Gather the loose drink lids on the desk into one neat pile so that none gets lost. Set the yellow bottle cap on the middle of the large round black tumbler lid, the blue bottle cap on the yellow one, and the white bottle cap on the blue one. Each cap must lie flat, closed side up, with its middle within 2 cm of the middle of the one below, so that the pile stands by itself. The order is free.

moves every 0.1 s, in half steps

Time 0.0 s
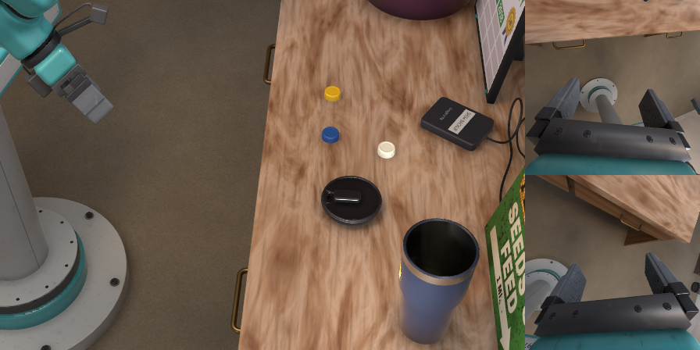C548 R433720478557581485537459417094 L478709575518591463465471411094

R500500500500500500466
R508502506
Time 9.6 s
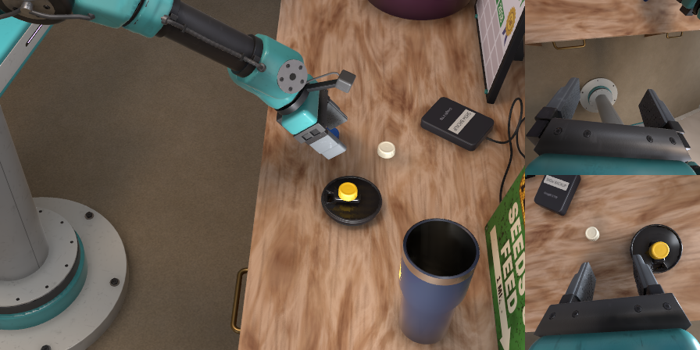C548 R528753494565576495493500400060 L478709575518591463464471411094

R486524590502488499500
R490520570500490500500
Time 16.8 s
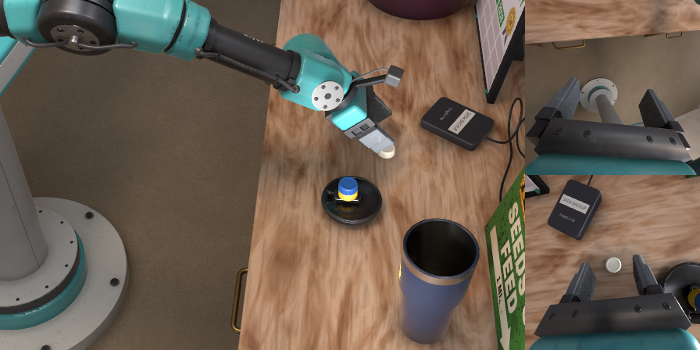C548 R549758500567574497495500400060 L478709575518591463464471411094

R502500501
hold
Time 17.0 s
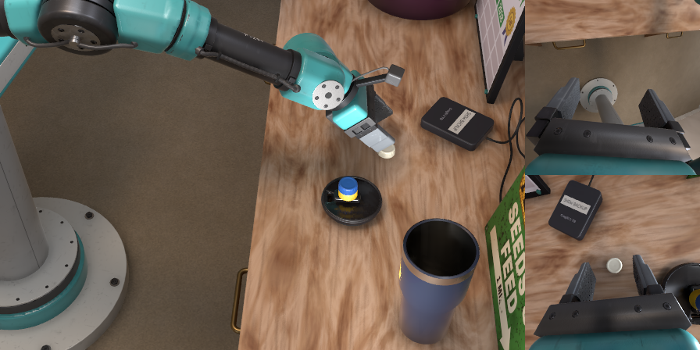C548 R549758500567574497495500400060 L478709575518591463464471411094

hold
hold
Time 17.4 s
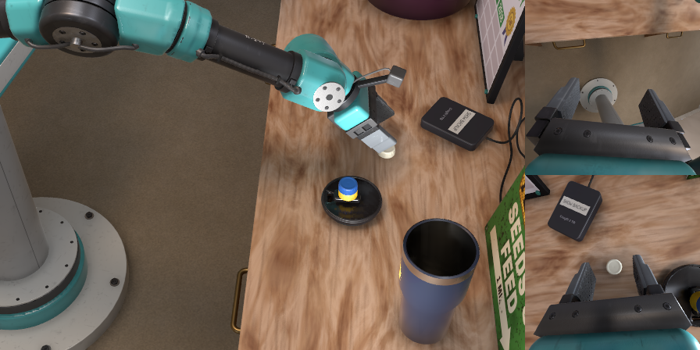C548 R550758500567574497495500400060 L478709575518591463464471411094

R523530499
R520538498
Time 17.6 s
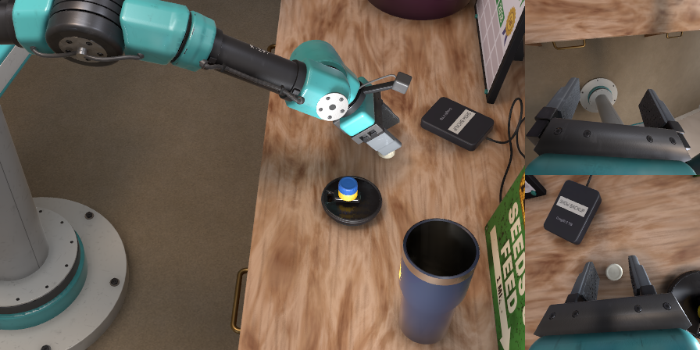C548 R553762500567574497495501400047 L478709575518591463464471411094

R510536499
R504524499
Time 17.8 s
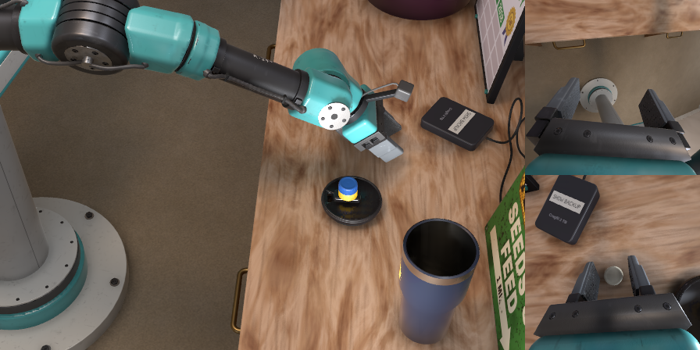C548 R554766500567574497495501400047 L478709575518591463464471411094

hold
R500504500
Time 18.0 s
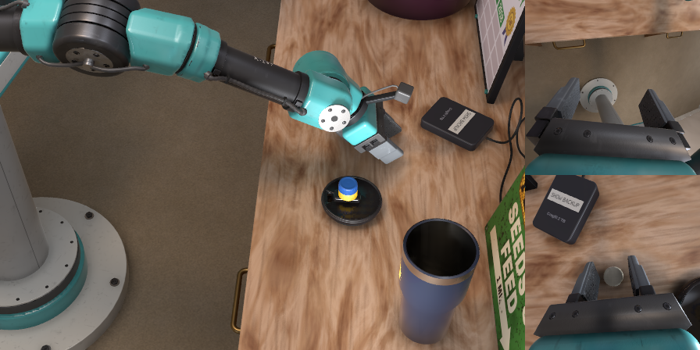C548 R554767500568574497495501400047 L478709575518591463464471411094

hold
R500500500500500500481
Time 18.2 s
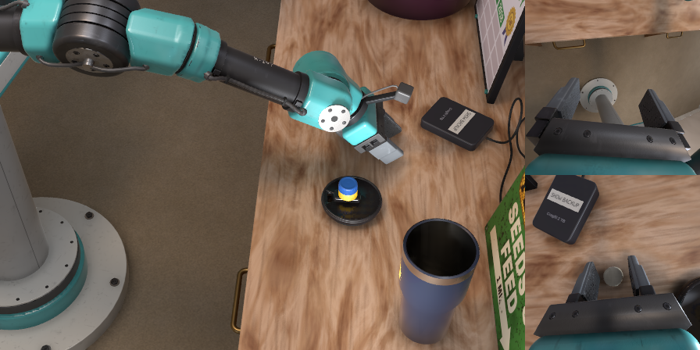C548 R554767500568574497495501400046 L478709575518591463464471411094

R500500500
hold
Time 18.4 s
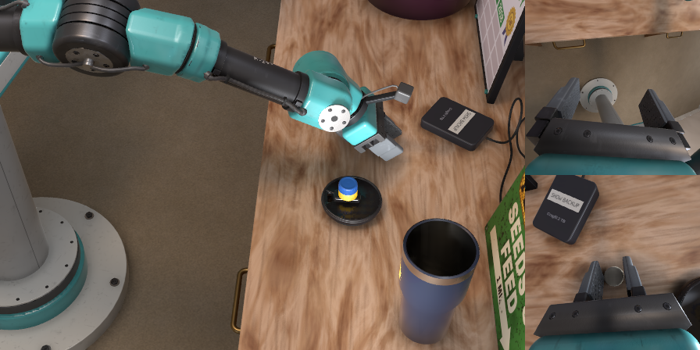C548 R554767500568574497495501400031 L478709575518591463464471411094

hold
hold
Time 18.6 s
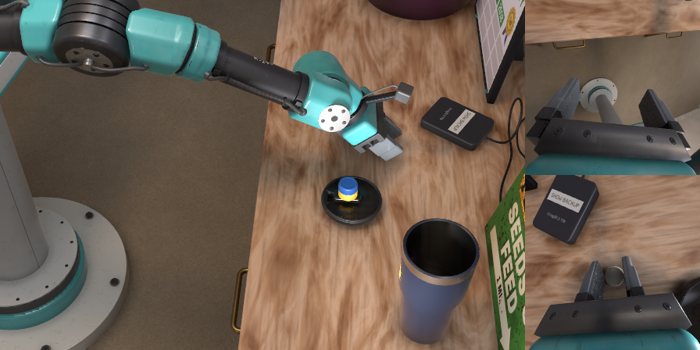C548 R554767500568574497495501400031 L478709575518591463464471411094

hold
R500486500
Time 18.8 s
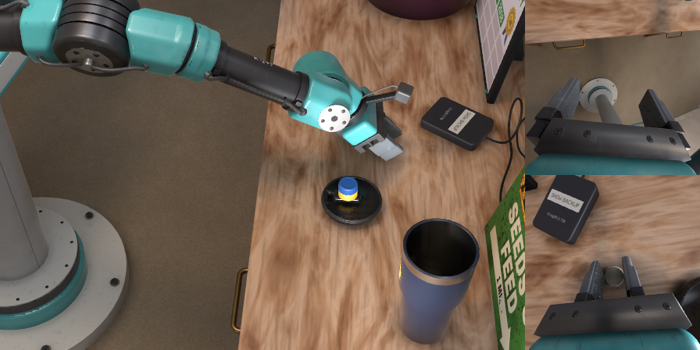C548 R554766500567574497495501400031 L478709575518591463464471411094

R498468499
R488440489500504500500
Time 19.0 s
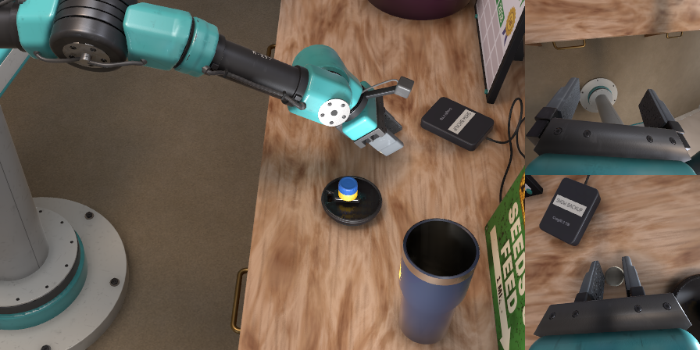C548 R553762499567574497495501400031 L478709575518591463464471411094

R476424476500506500500
R455426455498508501500
